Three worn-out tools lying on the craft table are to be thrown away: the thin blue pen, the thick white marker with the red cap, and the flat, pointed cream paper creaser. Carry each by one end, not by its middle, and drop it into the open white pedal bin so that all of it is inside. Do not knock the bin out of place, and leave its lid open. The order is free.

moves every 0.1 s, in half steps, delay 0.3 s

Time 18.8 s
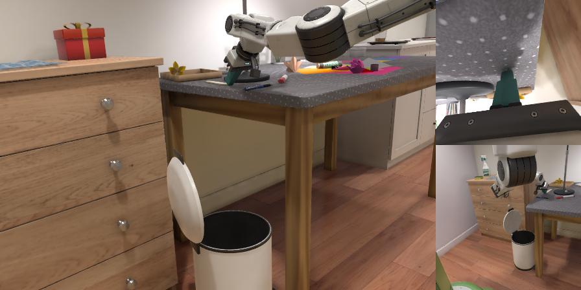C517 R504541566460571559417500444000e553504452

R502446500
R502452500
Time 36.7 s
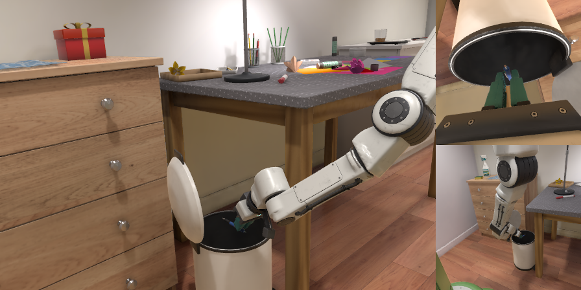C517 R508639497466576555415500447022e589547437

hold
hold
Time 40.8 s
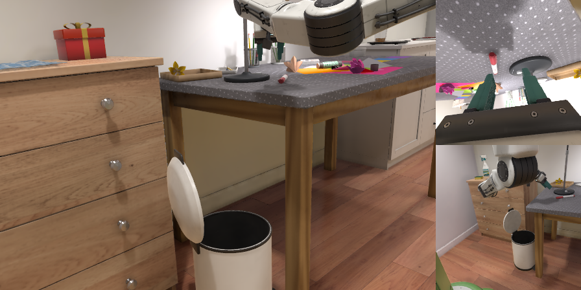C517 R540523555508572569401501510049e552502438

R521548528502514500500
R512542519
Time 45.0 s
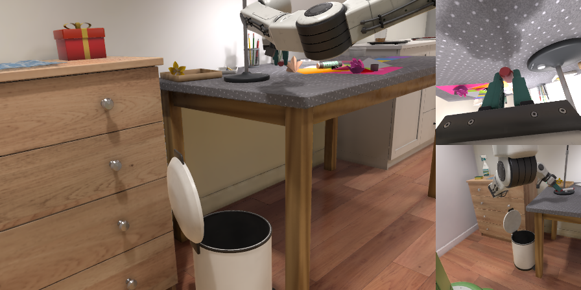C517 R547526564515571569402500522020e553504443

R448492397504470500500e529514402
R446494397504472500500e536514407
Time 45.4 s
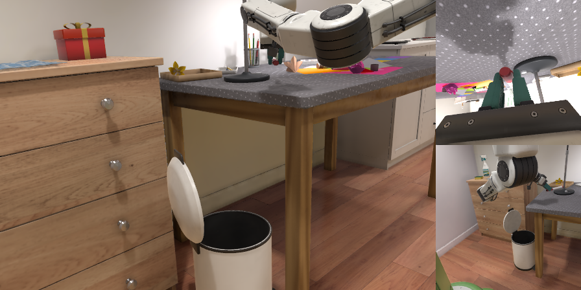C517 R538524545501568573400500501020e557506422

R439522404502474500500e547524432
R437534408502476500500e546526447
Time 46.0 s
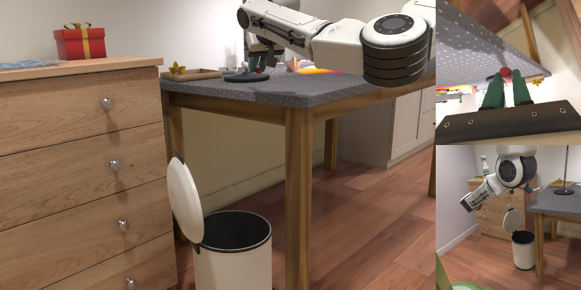C517 R520529514480565573404501473020e572514401

R463604474498484500500e533546508
R470608483498484500500e530546517
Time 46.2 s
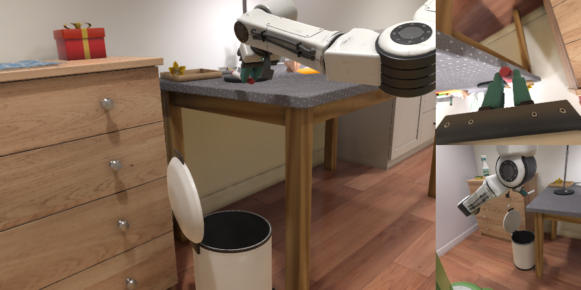C517 R514537507475565572406501466020e576518399

R479612488498484500500e528546521
R483614492498486498500
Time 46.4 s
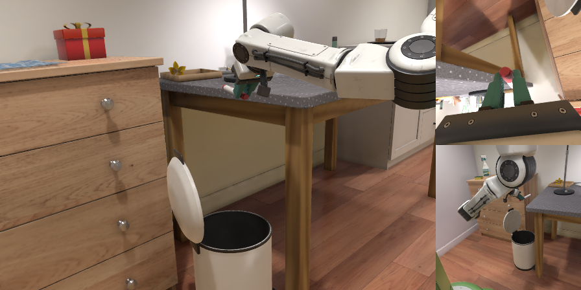C517 R509547503471565570408501461020e580523400

R489614495496490498500
R494614497496490498500
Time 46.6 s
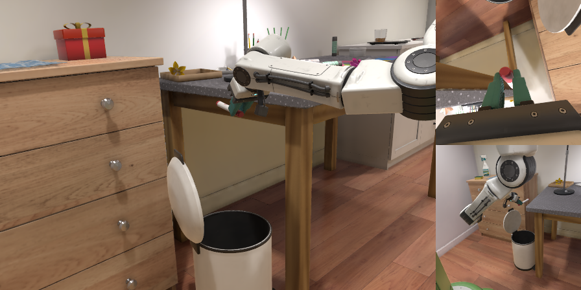C517 R506559502467566568411501455020e583528402

R496616498496492498500e518534532
R500614498496492498500e514530535
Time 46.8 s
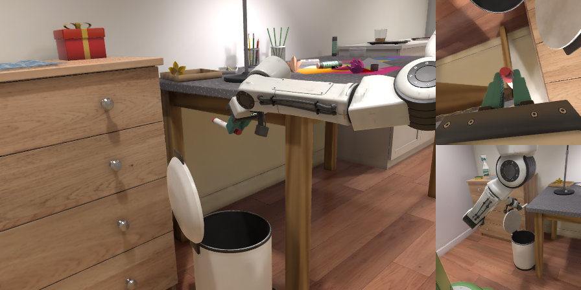C517 R505571501464566566413501451020e585533406

R502614496494494499500
R506614495494496497500
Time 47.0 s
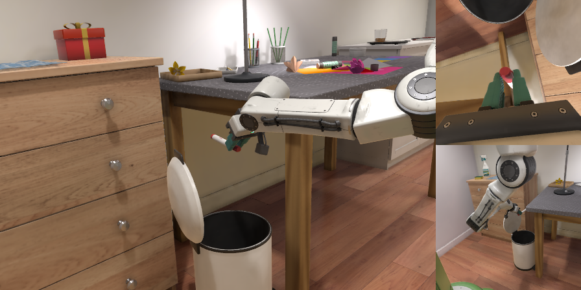C517 R504583501463568563414501449020e588537409

R508614495494498497500
R509614493494498497500
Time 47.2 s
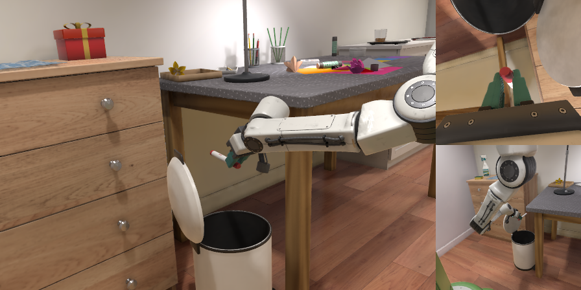C517 R504595501462569561415501447020e589540413

R509610491492500497500
R511600491492500497500
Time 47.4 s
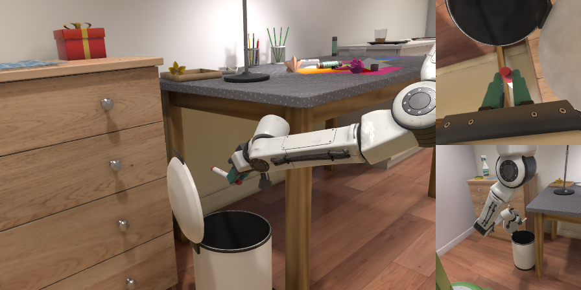C517 R505608500462571560416501446020e590543419

R511584491494500497500
R509568491496502496529
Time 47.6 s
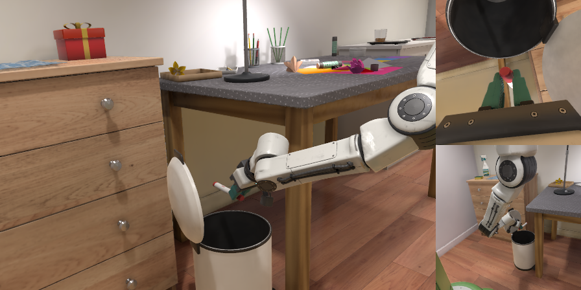C517 R506620500463573558416501446020e591545425

R505548493496502498500
R504532496
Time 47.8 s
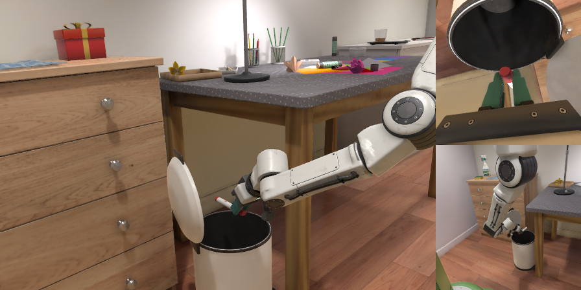C517 R507630499464575556416500446020e591547431

R502516498498500500500
hold
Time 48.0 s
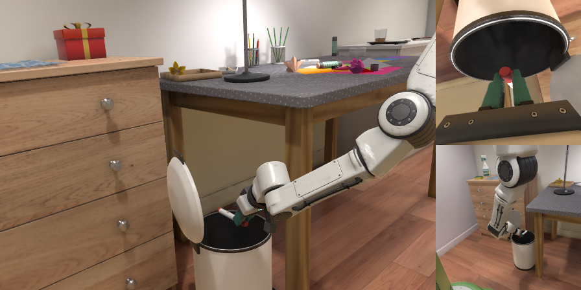C517 R508637498466576555415501447020e590548435

hold
hold
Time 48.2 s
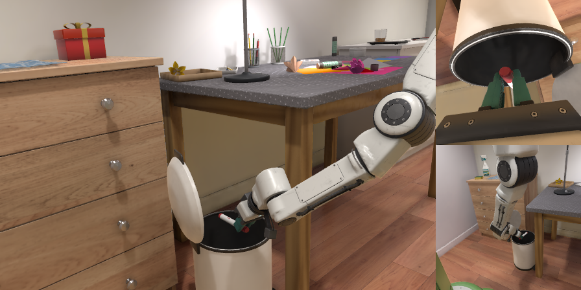C517 R508640497466576555415500447026e590548437

hold
hold
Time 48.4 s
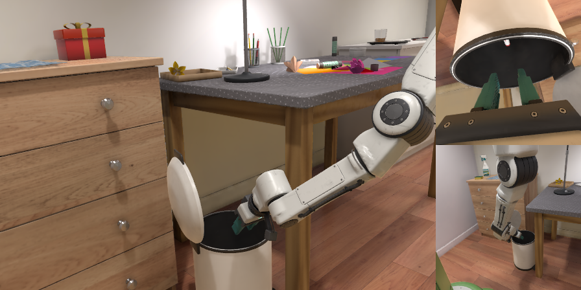C517 R508640497466577554415500447044e590548437

hold
R500496500
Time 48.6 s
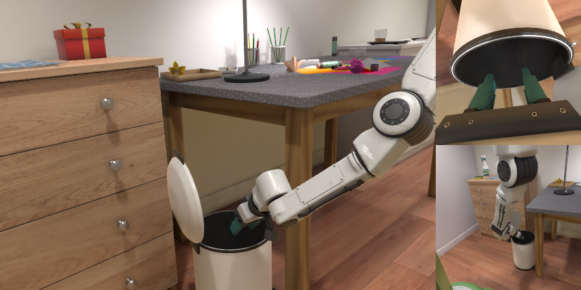C517 R508640497466577554415500447049e590548437

R500484500
R500466498e498492460
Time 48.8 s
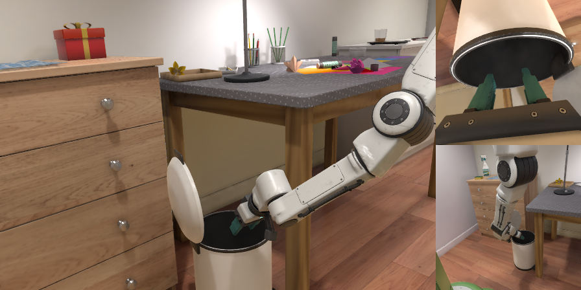C517 R508640497466577554415500447049e590548437

R503444494
R509430487
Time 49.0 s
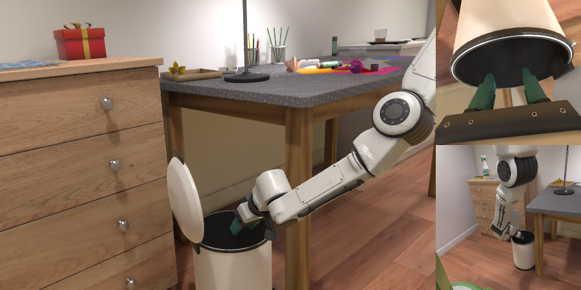C517 R508639497466577554415500447049e590548436

R514422480
R515422474
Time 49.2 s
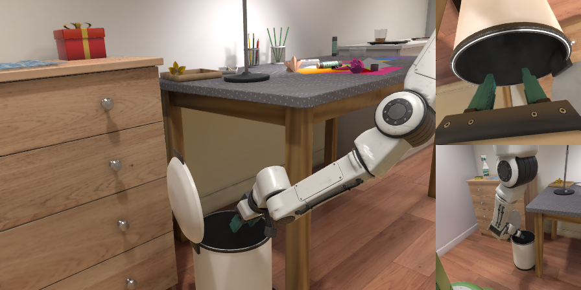C517 R508635497466577554415500447049e590546429

R517430474e513482436
R515442476e510484447
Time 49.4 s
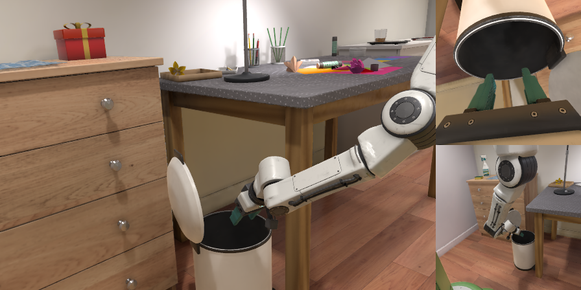C517 R509627496465577554415500447049e592545421

R512458481
R509470487
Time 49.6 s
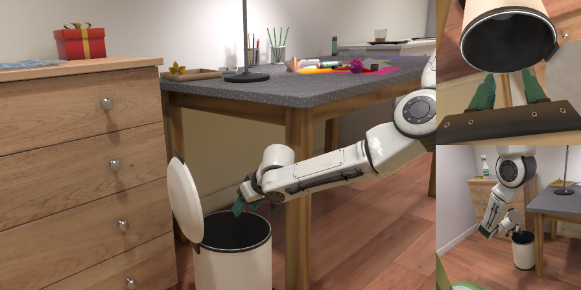C517 R511619493465577554416499447049e594543414

R503484494
hold
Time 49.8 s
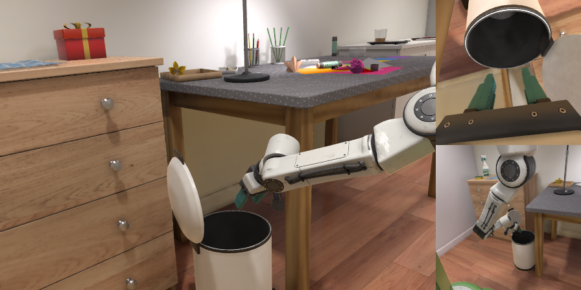C517 R513614490465577554415500447049e595542410

R500498500
hold
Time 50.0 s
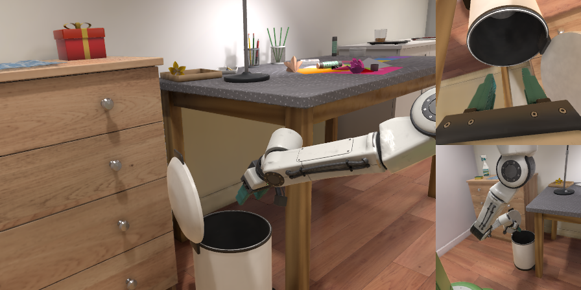C517 R513611489466577554415500447049e596542408

hold
hold
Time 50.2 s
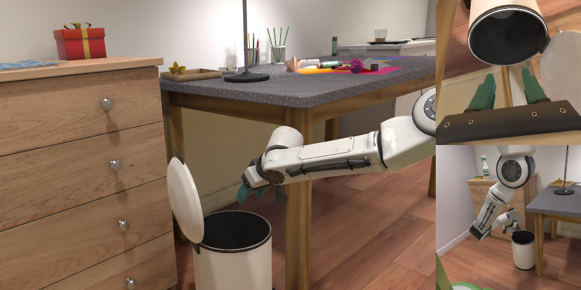C517 R513611489466577554415500447049e596542408

hold
R500500500
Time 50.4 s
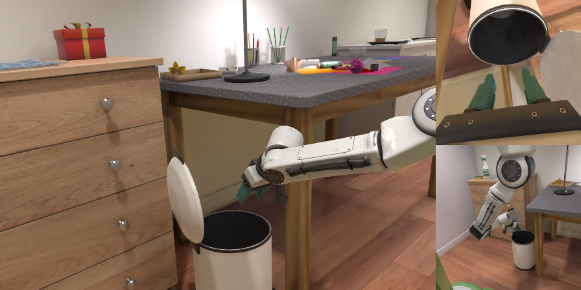C517 R513611489466577554415500447049e596542408

hold
hold
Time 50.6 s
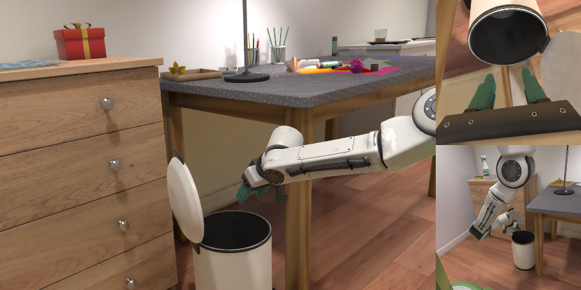C517 R513611489466577554415500447049e596542408

hold
hold
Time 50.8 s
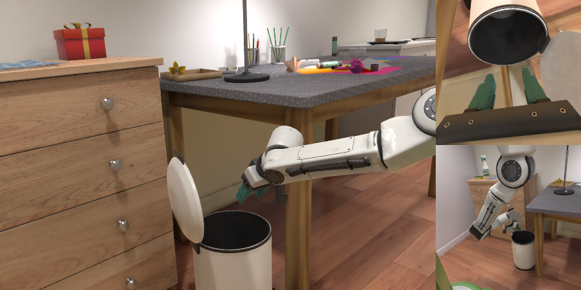C517 R513611489466577554415500447049e596542408

hold
hold
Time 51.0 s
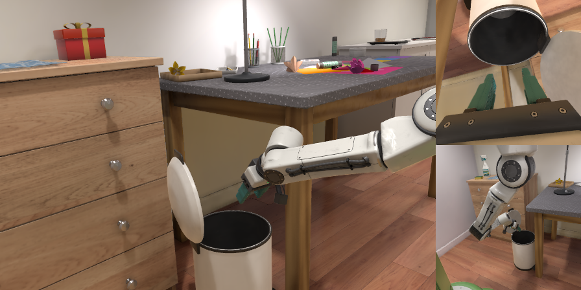C517 R513611489466577554415500447049e596542408

done
